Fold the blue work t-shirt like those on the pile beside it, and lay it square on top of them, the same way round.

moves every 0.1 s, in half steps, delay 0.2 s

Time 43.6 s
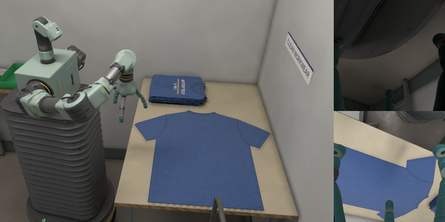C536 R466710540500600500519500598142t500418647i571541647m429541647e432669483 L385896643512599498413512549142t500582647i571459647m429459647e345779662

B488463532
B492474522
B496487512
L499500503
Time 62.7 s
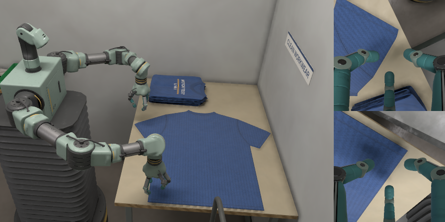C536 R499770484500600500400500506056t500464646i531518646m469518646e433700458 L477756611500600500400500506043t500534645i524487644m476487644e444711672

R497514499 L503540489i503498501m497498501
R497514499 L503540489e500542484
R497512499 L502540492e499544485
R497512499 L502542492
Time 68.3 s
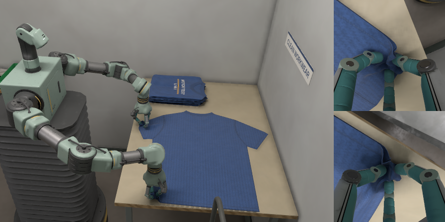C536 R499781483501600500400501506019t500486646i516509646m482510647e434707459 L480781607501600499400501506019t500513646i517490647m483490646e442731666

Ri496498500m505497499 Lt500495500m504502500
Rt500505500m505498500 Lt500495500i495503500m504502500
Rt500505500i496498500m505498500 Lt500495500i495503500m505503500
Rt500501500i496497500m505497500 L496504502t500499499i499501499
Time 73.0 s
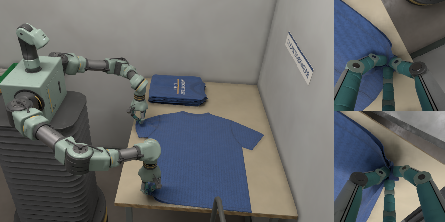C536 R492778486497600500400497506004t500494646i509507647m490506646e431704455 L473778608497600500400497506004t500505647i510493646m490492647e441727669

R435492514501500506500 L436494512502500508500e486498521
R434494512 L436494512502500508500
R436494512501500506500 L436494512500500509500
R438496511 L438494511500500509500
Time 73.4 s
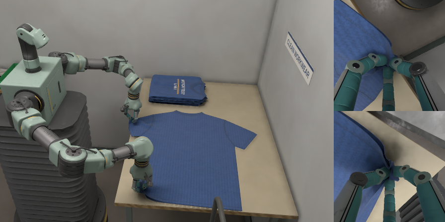C536 R482777487495600500400495506004t500494646i509507647m490506646e427703450 L463777610493600501400493506004t500505647i510493646m490492647e439725674

R440496511500500504500 L440494511500500509500
R440496511500500504500 L442494510500500509500
R442496510501500506500 L442494510500500509500
R442494510501500506500 L441496509500500509500e490504510
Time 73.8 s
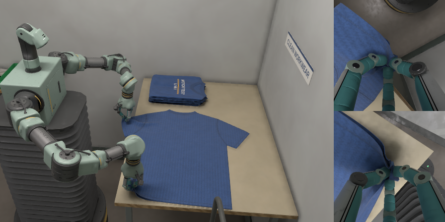C536 R472776489493600500400493506004t500494646i509507647m490506646e422703446 L453776611489599501401489506004t500505647i510493646m490492647e437724677

R442494510501500506500 L441496509500500509500e489502513
R442494510500500504500 L443496508500500509500e489504513
R442496510500500504500 L443494508501500511500
R446496509500500504500 L446494509500500509500
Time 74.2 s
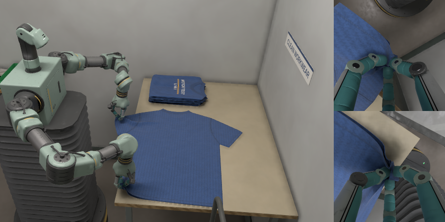C536 R463776491490599500401490506004t500494646i509507647m490506646e419703443 L444776613484599501401484506004t500505647i510493646m490492647e435724680

R450498508500500504500 L450496508500500509500
R456496507500500504500 L456496507501500506500
R463496506 L462498505501500506500
R471496504 L471496504500500504500
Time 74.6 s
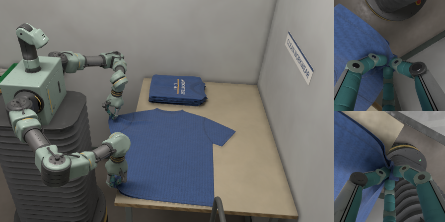C536 R455776492487599500401487506004t500494646i509507647m490506646e416703441 L435775614479598501402479506004t500505647i510493646m490492647e433723682

R479498502 L479498502500500504500
R488498502501500502500 L486498503
L492498502
hold
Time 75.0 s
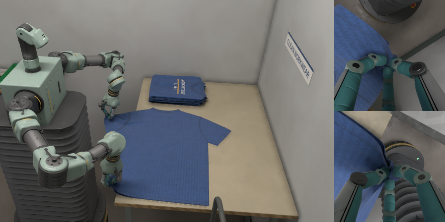C536 R449776493486599501401486506004t500494646i509507647m490506646e414704439 L430775615476597501403476506004t500505647i510493646m490492647e432722683

hold
hold
hold
Le505486497
Le510464502
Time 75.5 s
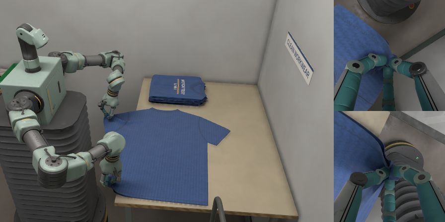C536 R449776493485599501401485506004t500494646i509507647m490506646e414704439 L429775615475597502403475506004t500505647i510493646m490492647e432722683

Le514444501
Le516434500
Le515434499
Le517428493
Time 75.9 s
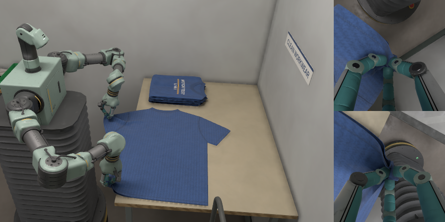C536 R449776493485599501401485506004t500494646i509507647m490506646e414704439 L429775615475597502403475506004t500505647i510493646m490492647e433718683

Le516428492
Le518426486
Le516426483
Le516430478
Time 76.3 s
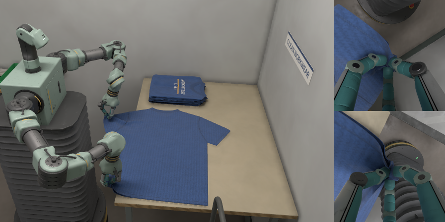C536 R449776493485599501401485506004t500494646i509507647m490506646e414704439 L429775615475597502403475506004t500505647i510493646m490492647e436707683

Le515428474
L496498500e513442477
L494496501501500502500e509466486
L489496501500500504500e503492494
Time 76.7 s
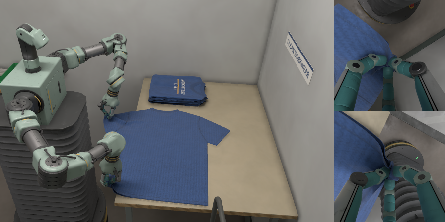C536 R449776493485599501401485506004t500494646i509507647m490506646e414704439 L429775615475597502403475506004t500504647i510493646m490492647e438695680

R498496501499500503500 L485494501499500507500
L485492501501500511500
R501492502500500504500 L485486501500500513500
R501492502501500506500 L493476499502500512500
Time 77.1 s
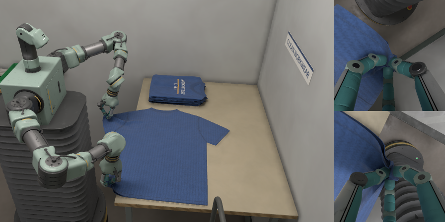C536 R449776493485599501401485506004t500494646i509507647m490506646e414704439 L428775615473596502404473506004t500504647i510493646m490492647e439691678

R505488502502500508500 L500466500500500509500
R507486501500500509500 L513452500501500506500
R511484499500500509500 L524440498500500504500
R512484501500500509500 L533432498500500504500
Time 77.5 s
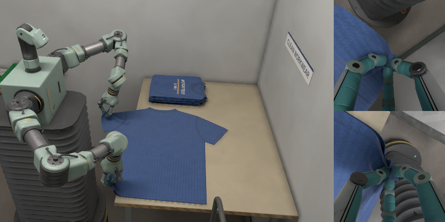C536 R450775493481598501402481506004t500494646i509507647m490506646e415703440 L427771615467594502406467506004t500504647i510493646m490492647e439689678

R513484500501500511500 L539428497500500504500
R514484501501500511500 L546428498
R515484499499500512500 L551432498500500504500
R516486500499500512500 L557436497
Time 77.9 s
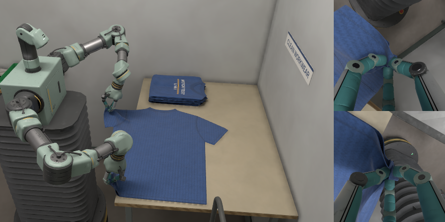C536 R452772493476597502403476506004t500494646i509507647m490506646e418702442 L432761614465594502407465506004t500504647i510493646m490492647e438682677

R518488500499500512500 L562440497500500504500
R520490499500500513500 L568446496500500504500
R520490499502500512500 L572452495
R520490499502500512500 L575460496500500504500
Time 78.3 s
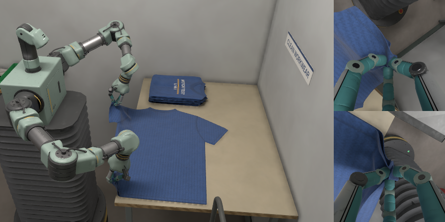C536 R454771493469595502405469506004t500494646i509507647m490506646e421701445 L442750614463593502407463506004t500504647i510493646m490492647e438675675

R520492499499500512500 L577468495
R521494500499500512500 L575476496502500504500
R522496499499500512500 L575482496502500504500
R521496500501500511500 L568486496
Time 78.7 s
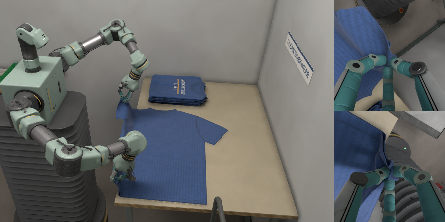C536 R458769493462593502408462506004t500494646i509507647m490506646e425700448 L455744613460592502408460505004t500504647i510493647m490492647e440671670

R518496500500500509500 L559488496499502503500e530536468
R513496500499500507500 L548492497e528564485
R509496500500500504500 L536498499500500500500e523562492
R507496501500500504500 L524500503e516540492
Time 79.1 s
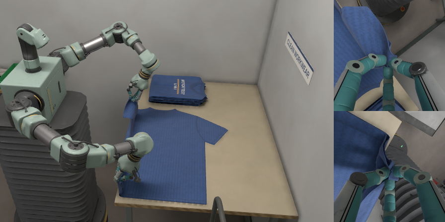C536 R461769493457590503410457506004t500494646i509507647m490506646e429699453 L466742612458591503409458506004t500504647i510493647m490492647e444671663

Le510520493
hold
L499498498
hold
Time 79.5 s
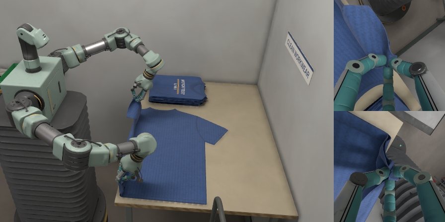C536 R463769493455589503411455506004t500494646i509507647m490506646e431699455 L470742612458591503409458505004t500504647i510493647m490492647e447679663

hold
L498498501
hold
hold
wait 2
